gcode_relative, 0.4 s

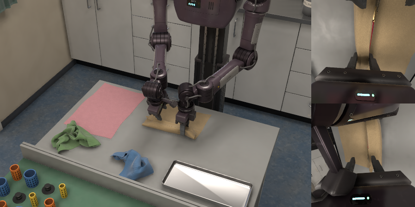R 419 -64 911, -43 0 -90, 90 0 -43, 50. L 433 52 859, 0 0 -100, -100 1 0, 33. Base. Camera 1699 501 2069, -71 -33 -62, -41 91 -1

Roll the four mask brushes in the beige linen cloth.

T2 G91 G1 X-0.7 Y0.0 Z0.0 A0.0 B0.0 C-0.2 S29.3
